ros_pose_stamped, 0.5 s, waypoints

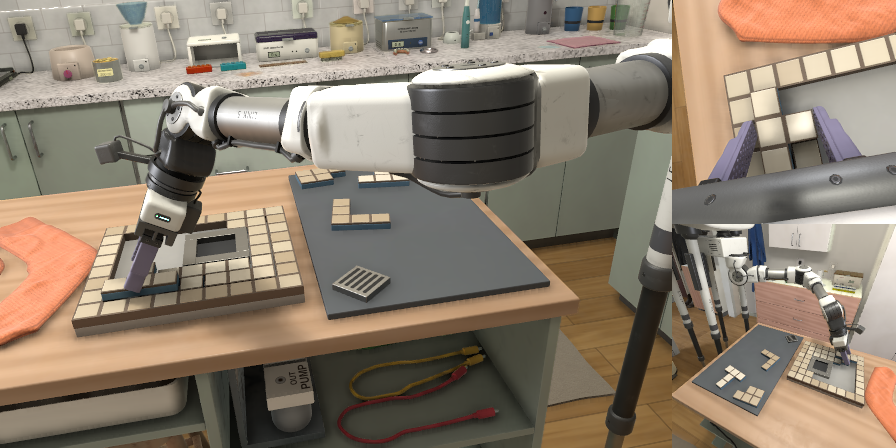R 907 -162 52, 50 0 -87, 0 -100 0, 61. Base. Camera 750 516 426, -14 -88 -45, -98 18 -5
pose: {position: {x: 0.9073, y: -0.1620, z: 0.0521}, orientation: {x: 0.966, y: 0.001, z: 0.259, w: 0.001}}
gripper: {position: 0.0609}
base: {forward: 0.0000, left: 0.0000, turn_left: 0.000}

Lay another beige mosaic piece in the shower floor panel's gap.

pose: {position: {x: 0.9074, y: -0.1618, z: 0.0430}, orientation: {x: 0.966, y: 0.001, z: 0.259, w: 0.001}}
gripper: {position: 0.0759}
base: {forward: -0.0002, left: -0.0002, turn_left: 0.000}
